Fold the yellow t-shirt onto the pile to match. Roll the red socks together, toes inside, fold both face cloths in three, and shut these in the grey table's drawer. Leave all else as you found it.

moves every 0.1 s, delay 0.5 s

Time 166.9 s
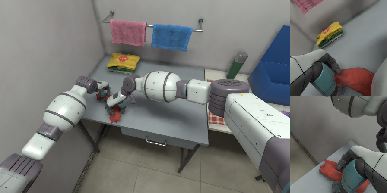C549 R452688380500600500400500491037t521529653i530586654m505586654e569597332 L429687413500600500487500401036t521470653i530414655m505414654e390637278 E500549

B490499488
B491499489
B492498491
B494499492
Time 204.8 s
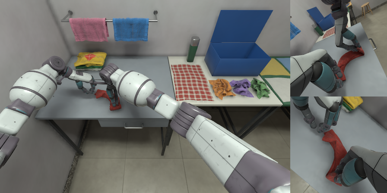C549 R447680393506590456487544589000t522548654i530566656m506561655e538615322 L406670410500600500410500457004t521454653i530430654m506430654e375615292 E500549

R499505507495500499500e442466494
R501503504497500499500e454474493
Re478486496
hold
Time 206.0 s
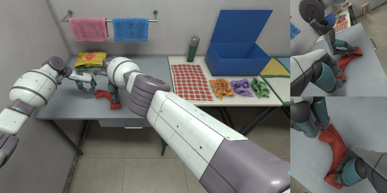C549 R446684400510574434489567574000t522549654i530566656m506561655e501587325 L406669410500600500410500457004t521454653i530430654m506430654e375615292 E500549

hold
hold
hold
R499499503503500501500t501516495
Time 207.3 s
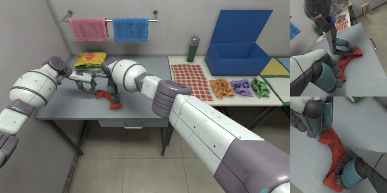C549 R446684401509583445487556582007t522545653i530573655m506573654e520596329 L406669410500600500410500457004t521454653i530430654m506430654e375615291 E500549

R501501497516500503500
R500500497517500503500
R500502496517499503500
R501504495517499503500
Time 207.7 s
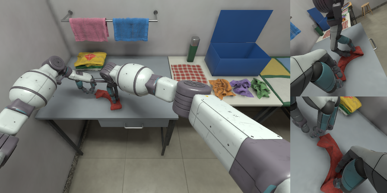C549 R445683402506595469486531594019t522538653i530578655m506577654e541600331 L406669410500600500410500457004t521454653i530430654m506430654e375615292 E500549

R501503495517500503500
R500503495517500503500e514511493
R501503496516500502500
R501502497514500501500
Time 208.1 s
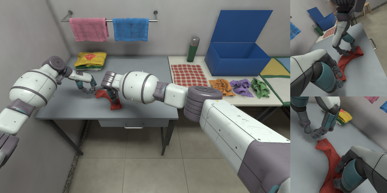C549 R445684402501600492484508598019t522538653i530578655m506578654e551605329 L406670410500600500410500457004t521454653i530430654m506430654e375615292 E500549

R500502497512500502500
R500502497508500501500
R501501499504500501500
hold
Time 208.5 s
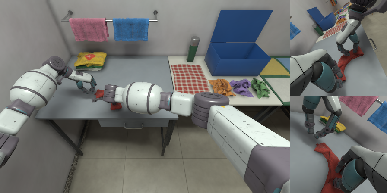C549 R446684401498599513484487598019t522538653i530578655m506578654e557608327 L406670410500600500410500457004t521454653i530430654m506430654e375615292 E500549

hold
hold
hold
hold
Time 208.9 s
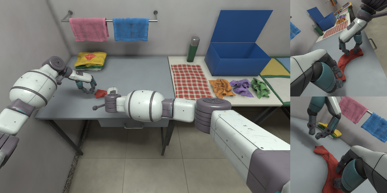C549 R446685401496596527485473595019t522538653i530578655m506578654e559612324 L406670410500600500410500457004t521454653i530430654m506430654e375615292 E500549

hold
R501500500
hold
hold
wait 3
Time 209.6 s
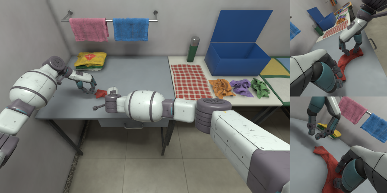C549 R446685401495596527485473595019t522538653i530578655m506578654e560613324 L406670410500600500410500457004t521454653i530430654m506430654e375615292 E500549

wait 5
R500500499500499500500t500502501i500496500m500498501
R500500498500498500500t500504501i500494500m500496501
R500501498500497500500t500504500i500494500m500495500
R500501497500497500500t500506500i500495500m500494500
R501501497500497500500t500504499i500497499m500498499
R501501497500497500500t500507498i500495498m500498499
R501501499500497500500t500502500i500499500m500499500
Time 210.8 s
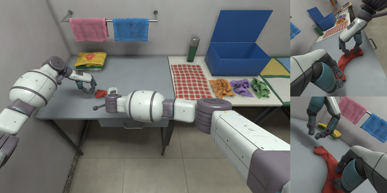C549 R446685401495596527485473595018t522539653i530577655m506577654e560613324 L406670410500600500410500457004t521454653i530430654m506430654e375615292 E500549

R500500499500497500500t500502500i500499500m500499500
R501499497499498500500t500505498i500497499m500498499
R501499495498499499500t499500500i499500500m500499500
R502499494496500499500t499498501i500502501e502493504
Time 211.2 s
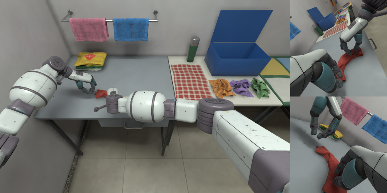C549 R446685399494596527481472594006t522545653i530570655m506571655e562612324 L406670410500600500410500457004t521454653i530430654m506430654e375615292 E500549

R501499493493500498500m500501501
R502499494490500498500
R501501494487500497500
R501502497484500496500
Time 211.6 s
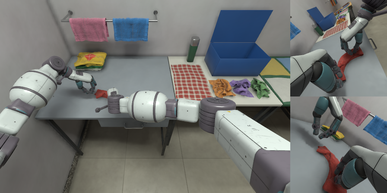C549 R446685398493596526477473594000t522550652i530567654m506570654e564612324 L406670410500600500410500457004t521454653i530430654m506430654e375615292 E500549

R500502499483500496500
R500503501484500496500m500499500
R499505501485500496500e484490508
R499504501488500497500e485491507
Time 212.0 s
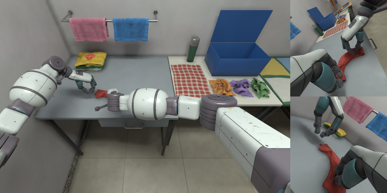C549 R447685396495598518476481595003t521547653i530569655m506570654e564609326 L406669410500600500410500457004t521454653i530430654m506430654e375615292 E500549

R500502502491500498500
R500501501495500499500
hold
hold
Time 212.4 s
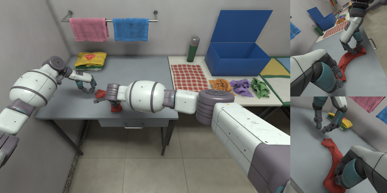C549 R448686394501600496476504597003t521547653i530569655m506570655e560606328 L406670410500600500410500457004t521454653i530430654m506430654e375615292 E500549

hold
R499500500494500498500t500499500i500501500m500501500
R499499500487500497500t500495500i500506500m500505500
R498497502483500496500t500492500i500511500m500508500
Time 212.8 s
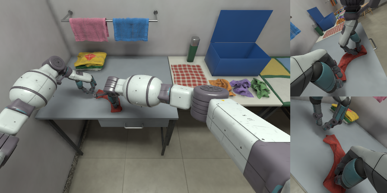C549 R447687394504599483476517596003t521547653i530569655m506569654e555603330 L406669410500600500410500457004t521454653i530430654m506430654e375615292 E500549

R498497502483500496500t501489500i499515499m500511500
R498496502486500496500t501489500i499517499m500511500
R500497500489500497500t500488499i499519498m500512500
R501498499494500498500t500491500i500516499m500509500
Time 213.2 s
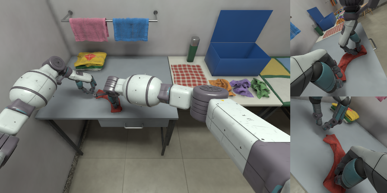C549 R447687394505598481476520595003t521546653i530569655m506569654e554602330 L406669410500600500410500457004t521454653i530430654m506430654e375615292 E500549

R501498498i500512500m500507500
R501499497501500500500m500504500
R501499497502500501500i501504501m500503500
R501500496504500501500i501501502m500500501
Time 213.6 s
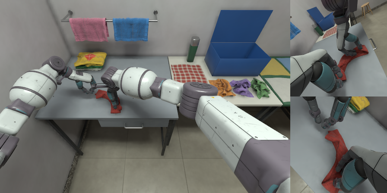C549 R447686393510591459478542588025t522536653i529583654m506580654e543600331 L406670410500600500410500457004t521454653i530430654m506430654e375615292 E500549

R501500495506500501500i501500502m500499500e516500501
R502500494509500502500i501497502m500498500e521501500
R502500494511500503500i500497501e524502499
R502501493511500503500i500496501
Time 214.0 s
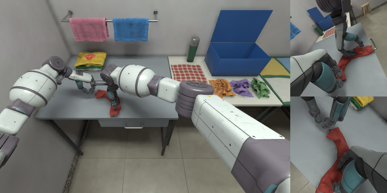C549 R447684392511589455478546586046t521527653i529596652m506590654e541599332 L406669410500600500410500457004t521454653i530430654m506430654e375615292 E500549

R501502494509500502500i500495500
R501502497506500501500
R499500499502500501500i500497499
hold
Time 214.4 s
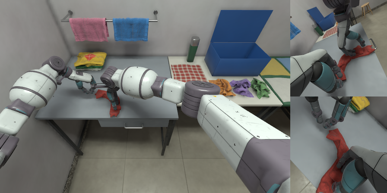C549 R448684391510592462478539589046t521527653i530596655m506590654e548599332 L406670410500600500410500457004t521454653i530430654m506430654e375615292 E500549

hold
hold
R500502500499500500500
R499504499
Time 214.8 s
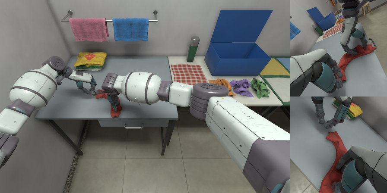C549 R448685389507597475477526594043t521527653i530591655m506589654e554601331 L406670410500600500410500457004t521454653i530430654m506430654e375615292 E500549

R500504497498501499500
R501502494497502499500
R501500492497504499500
R501501489498504500500
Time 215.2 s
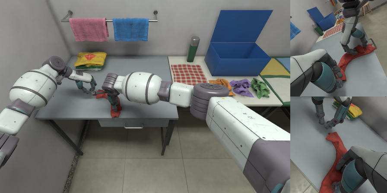C549 R448685389506597475476526594042t521527653i530589654m506589654e555601331 L406670410500600500410500457004t521454653i530430654m506430654e375615292 E500549

R501500488498505499500
R502500488497505499500
R501500491498504499500i499500501
R501500494500503500500
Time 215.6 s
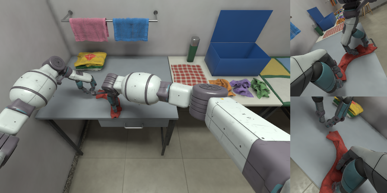C549 R448686388506596471478529593042t521527653i530589654m506589654e554601331 L406670410500600500410500457004t521454653i530430654m506430654e375615292 E500549

R501496496503501501500
R501492496507501501500e512497501
R501488493512501501500e516496501
R501488487516502502500
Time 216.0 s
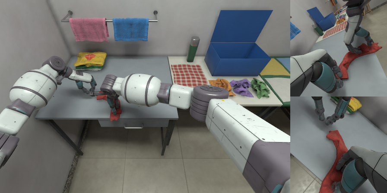C549 R448685383505595468485532593042t521527653i530589654m506589654e555603330 L406670410500600500410500457004t521454653i530430654m506430654e375615292 E500549

R503492480517502502500i501500499
R503496473517502502500
R504500470517502501500e514512491
R503504468517502501500e510514490
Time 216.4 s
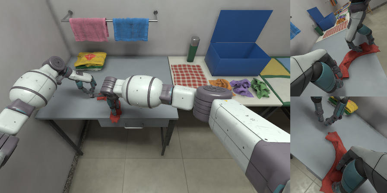C549 R449683381503597475487526596042t521527653i529589655m506589654e558603330 L406670410500600500410500457004t521454653i530430654m506430654e375615292 E500549

R503507471517502501500e505516489
R502509473517502501500e501518488
R502509479519502501500e498517489
R501509484520501501500e496516489
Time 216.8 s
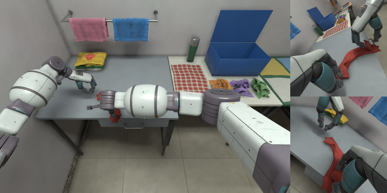C549 R450680374500600498489502599042t521527653i530589654m506589654e565605328 L406670410500600500410500457004t521454653i530430654m506430654e375615292 E500549

R501510489520500501500e494516490
R500510493520500501500e492515490
R501511496520500501500e490514491
R500510499521500501500
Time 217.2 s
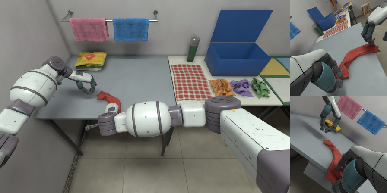C549 R451682364498598522493478597042t521527653i530589654m506589654e568611324 L406670410500600500410500457004t521454653i530430654m506430654e375615292 E500549

R500509501520500501500
R499509502520500501500
R500508505520500501500e488517487
R500509506520500501500e489522481
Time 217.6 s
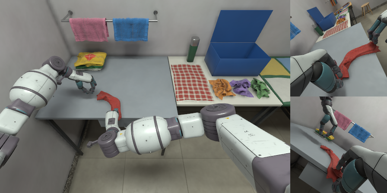C549 R452686361496586551494449586042t521527653i530589654m506589654e566618319 L406670410500600500410500457004t521454653i530430654m506430654e375615292 E500549

R500508507519500501500e492525478
R500507506516500501500e494523479
R500505504510499501500e496514486
R500502502506499500500
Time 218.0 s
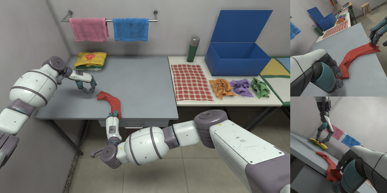C549 R451688363495571570495430571042t521527653i530589654m506589654e562623316 L406669410500600500410500457004t521454653i530430654m506430654e375615292 E500549

hold
R500502499
hold
hold
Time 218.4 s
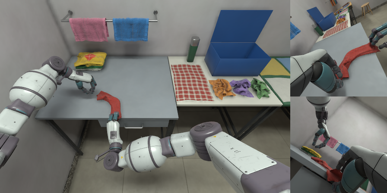C549 R451690365494553585497415553042t521527653i530589654m506589654e558631308 L406670409500600500410500457004t521454653i530430654m506430654e375615291 E500549

hold
hold
R500500496501501500500t500496500i500503500m500503500
R501500492502502500500t500493500i500507500m500507500e500510489
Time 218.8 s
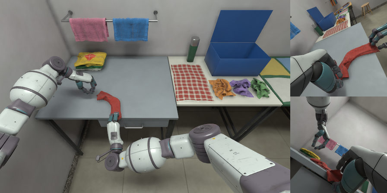C549 R451690366494550586496413550042t521527653i530589654m506589654e558633307 L406670410500600500410500457004t521454653i530430654m506430654e375615292 E500549

R501502491503502501500t500490500i500510500m500510500e500514485
R501503493505501501500t500489500i500511500m500511500e500513485
R500503495507500500500e497511488
R500504496507500500500e496510487
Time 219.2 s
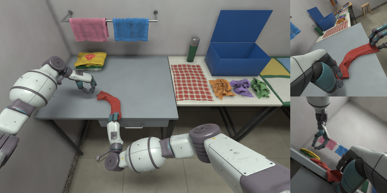C549 R451690366494550586496413550042t521527653i530589654m506589654e558633307 L406670410500600500410500457004t521454653i530430654m506430654e375615292 E500549

R500504498507500500500e495510487
R500503500508500501500e494509489
R500503501508500500500
R500503503508500500500
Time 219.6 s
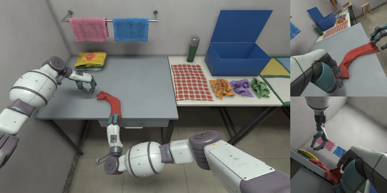C549 R452691363495545589498411545064t521516654i530601654m506601654e558637302 L406670410500600500410500457004t521454653i530430654m506430654e375615292 E500549

R500500507508500500500e491503496
R500502507507500501500e492505492
R500503506506500501500e493506490
R501501506505500500500e494505492
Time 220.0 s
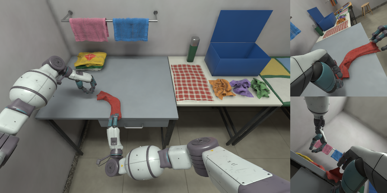C549 R452692363495536593498407536069t521513654i530603654m506603654e556641297 L406669410500600500410500457004t521454653i530430654m506430654e375615292 E500549

R501500505504500500500
R500501502503500500500
hold
hold
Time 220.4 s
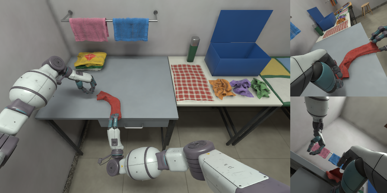C549 R452692365495526596499404526069t521513653i530603654m506603654e552643295 L406670410500600500410500457004t521454653i530430654m506430654e375615291 E500549

hold
hold
hold
hold
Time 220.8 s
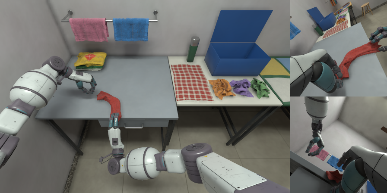C549 R452692367495521598499402521069t521513654i530603654m506603654e549644293 L406670410500600500410500457004t521454653i530430654m506430654e375615292 E500549

hold
R501501501t500503500i500498500m500499500
Rt500507500i500495500m500496500
R501500501i500495500m500495500
Ri500495500m500495500
R500499501t500504500i500495500m500495500
Ri500495500m500495500
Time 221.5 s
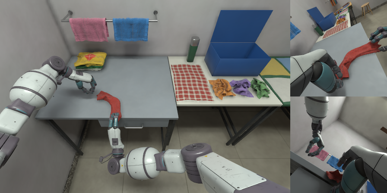C549 R452692367495521598499402521069t521513654i530603654m506603654e549644293 L406670410500600500410500457004t521454653i530430654m506430654e375615292 E500549

R500499500t500503500i500495500m500495500
Rt500504500i500496500m500495500
Rt500504500i500496500m500495500
R500499500t500504500i500496500m500495500
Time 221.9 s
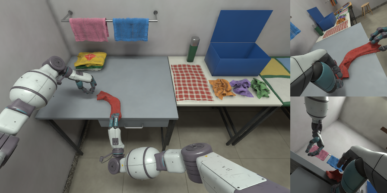C549 R452692367495521598499402521058t521519654i530598654m506598654e549644293 L406670410500600500410500457004t521454653i530430654m506430654e375615292 E500549

Rt500505500i500496500m500495500
R500499499t500505500i500496500m500495500
R500499499t500505500i500496500m500495500
Rt500505499i500496500m500495500
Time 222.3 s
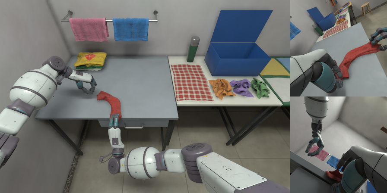C549 R452692367495521598499402521049t521523654i530592654m506592654e550644293 L406670410500600500410500457004t521454653i530430654m506430654e375615292 E500549

R500499500t500505499i500496500m500495500
Rt500505500i500496500m500495500
R500499500i500496500m500495500
Rt500503500i500496500m500495500
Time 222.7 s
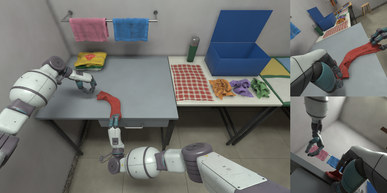C549 R452692367495521598499402521038t522528654i530587654m506586654e550644293 L406670410500600500410500457004t521454653i530430654m506430654e375615292 E500549

R500499500t500504500i500496500m500495500
Rt500505500i500496500m500495500
R500499500i500496500m500495500
Rt499504500i500496500m500495500
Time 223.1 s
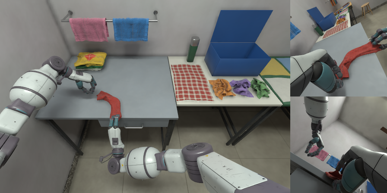C549 R452691367495521598499402521027t522534653i530582654m506580654e550644293 L406670410500600500410500457004t521454653i530430654m506430654e375615292 E500549

R500499500t499505500i500496500m500495500
Rt500505500i500496500m500495500
R500498500t500505500i500495500m500495500
R500498500t500505500i500495500m500495500
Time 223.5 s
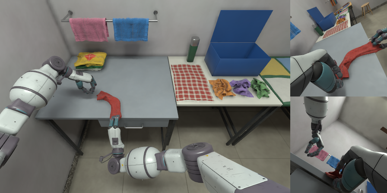C549 R452691367495521598499402521017t522538653i530577654m506574655e550644293 L406670410500600500410500457004t521454653i530430654m506430654e375615292 E500549

R500498500t500505500i500495500m500494500
Rt500505500i500495500
Rt500507499i500494500
Rt500503499i500493499
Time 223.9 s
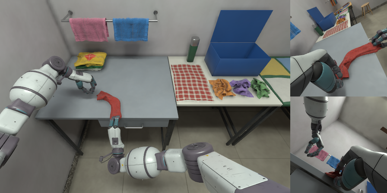C549 R452691367495521598499402521006t521544653i530573654m506568655e550644293 L406670410500600500410500457004t521454653i530430654m506430654e375615292 E500549

Rt500506499i500495499
R500500499t500510497i499494498m500496498
Rt501516495i499492496m501495497
Rt502521493i499488495m501493496
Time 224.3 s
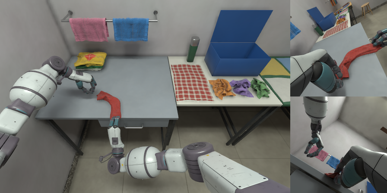C549 R452690367495521598499402521000t521546654i530568655m506563656e551644294 L406670410500600500410500457004t521454653i530430654m506430654e375615292 E500549

hold
hold
R500499501497500500500
R500497501495499500500
